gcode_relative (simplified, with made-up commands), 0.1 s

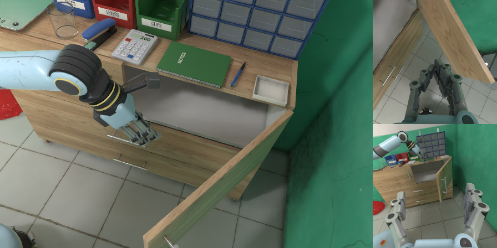R 612 -119 868, 14 99 -7, 98 -15 -11, 104. L 601 441 826, 51 17 -84, 47 -88 10, 0. Camera 733 109 1349, -10 60 -79, 96 28 9

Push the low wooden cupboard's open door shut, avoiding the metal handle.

T1 G91 G1 X-0.1 Y0.1 Z-1.9
T2 G91 G1 X0.0 Y0.0 Z0.0 A0.0 B0.0 C0.0 S1.2
